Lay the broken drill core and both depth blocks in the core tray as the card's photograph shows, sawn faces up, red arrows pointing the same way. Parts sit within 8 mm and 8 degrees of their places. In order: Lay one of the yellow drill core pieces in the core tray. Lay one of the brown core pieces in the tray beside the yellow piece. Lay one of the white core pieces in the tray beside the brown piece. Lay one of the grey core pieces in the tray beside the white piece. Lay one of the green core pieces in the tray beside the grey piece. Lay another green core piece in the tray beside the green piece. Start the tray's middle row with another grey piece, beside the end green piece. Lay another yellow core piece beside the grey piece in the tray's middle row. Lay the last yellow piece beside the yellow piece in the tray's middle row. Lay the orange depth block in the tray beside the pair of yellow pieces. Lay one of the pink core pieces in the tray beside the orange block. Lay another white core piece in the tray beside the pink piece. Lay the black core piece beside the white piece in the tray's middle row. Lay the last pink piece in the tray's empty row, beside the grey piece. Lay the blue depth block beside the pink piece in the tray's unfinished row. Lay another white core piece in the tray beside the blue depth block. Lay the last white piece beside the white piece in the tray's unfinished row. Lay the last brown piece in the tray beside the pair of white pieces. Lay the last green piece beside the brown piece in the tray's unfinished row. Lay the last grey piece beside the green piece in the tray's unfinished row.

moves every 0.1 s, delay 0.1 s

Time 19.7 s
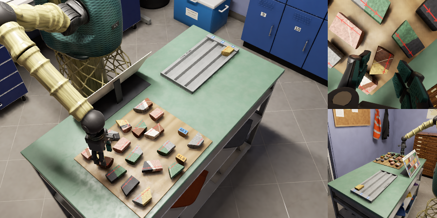C551 R435784421500600500476500403059e357658482

R502499501
R500499500
hold
R499499501
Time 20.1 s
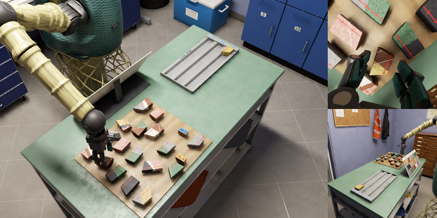C551 R435784421500600500476500403059e357658482

R499505501500502501500
R497516500500504501500
R497522499500504500500
R498521500e503510493
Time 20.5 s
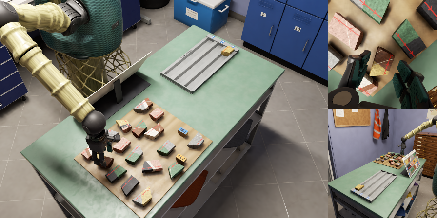C551 R434788421500600500473500404059e360660480

R499516500e502509494
R500510501e502505496
R501504501500500500480e502502498
Re501501499
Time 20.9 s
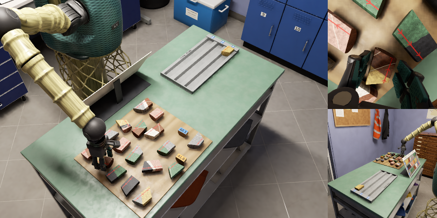C551 R434795420500600501472501404059e361662478

R500500501
hold
hold
hold
R500495501
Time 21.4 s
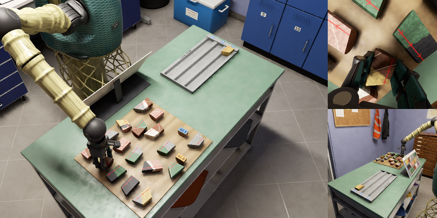C551 R434795420500600501471501404047e361662478

R500487501
R501476501
R501467501e491487510
R504467505499501501500e494486511
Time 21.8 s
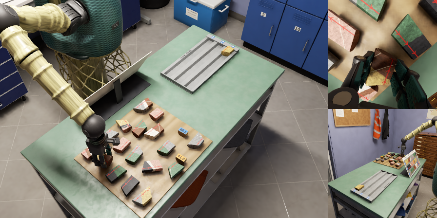C551 R434788420500600501472501404047e359660480

R510473512500503501500e502484512
R520481523500507500500e514480513
R531488536500512500500e526477515
R539493546500515500500e536475516
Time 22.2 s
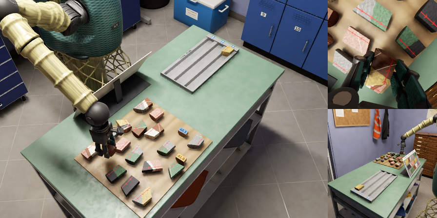C551 R443778430500600500461500408047e364650487

R543496551500516500500e542476518
R544497552500517500500e545478520
R544499552501517500500
R544499551501517499500
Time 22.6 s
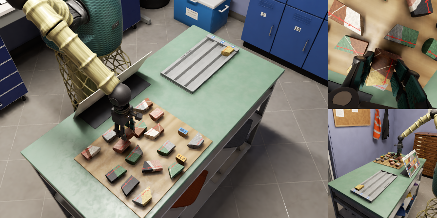C551 R462777452499600500439499421047e384639497

R544499552501517499500
R546498553500517499500e548486528
R546499553500517500500e548489530
R545499551501517500500
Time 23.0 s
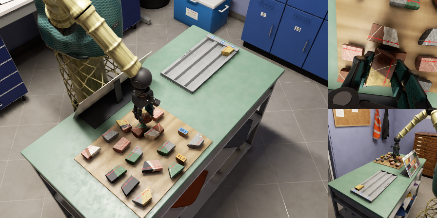C551 R481777475499600500420499439047e407633510

R544499552501518499500
R543499551500518499500
R544499552500517499500e542496537
R545499552501517499500e539499536
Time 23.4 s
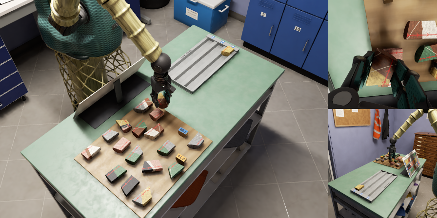C551 R498777495499600500408499460047e423630523

R545499551501517499500e539500540
R544498551500517500500e537502541
R544498552500517500500e536504542
R545499551500517499500
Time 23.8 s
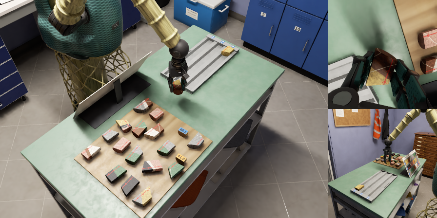C551 R520777520499600500401499489047e445630546

R545499551501517499500
R545499551501517499500
R544499551500517499500
R545499551500517499500e524514534
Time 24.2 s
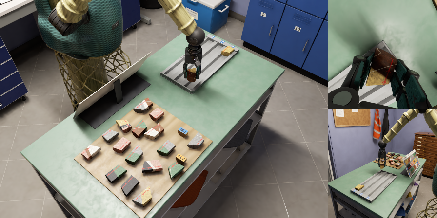C551 R540777543499600500401499515047e459635568

R545499552500517499500e519515513
R545499550500517499500e518517500
R544500550501517499500e519520496
R544501551501517499500e522524495
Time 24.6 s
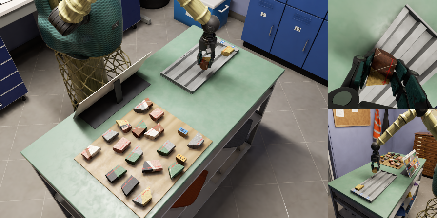C551 R559777565499600500409499540047e468643572

R545504552500517499500e525528495
R542507548500516499500e526532495
R537511542501514499500e525533497
R528511532501511499500e520527500
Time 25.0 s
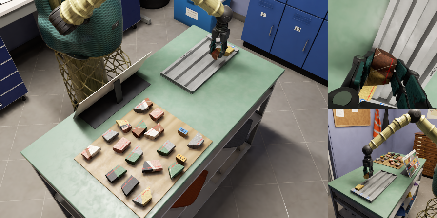C551 R577781586499600500421499561047e479657571

R517509520501507499500e513519497
R509512509500504499500e508515494
R503519502500501499500
R500521500
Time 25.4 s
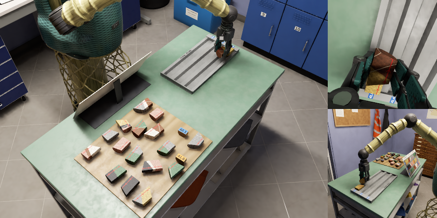C551 R582788592500600500426500567047e484665570

R500516501
R500508500
R499502499
hold
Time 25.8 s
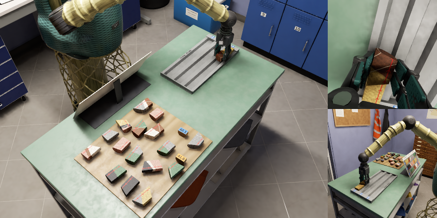C551 R582793592500600500425500567047e486667571

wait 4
R499499500
hold
R499499500
hold
hold
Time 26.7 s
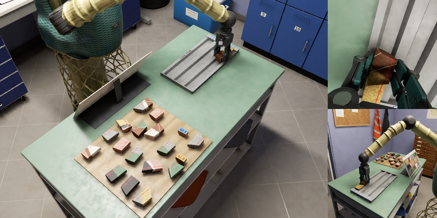C551 R582793592500600500425500567047e486667570

R503502504
R506506508e506511497
R506507507e506512492
R503505502500500500512e503508492
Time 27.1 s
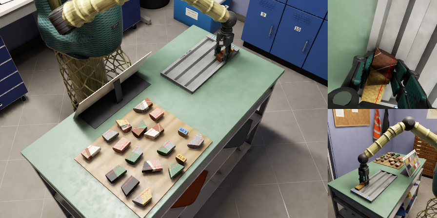C551 R583795594500600500425500567047e487669570

R501502501e501504495
Re500501499
R500500501
R500498501
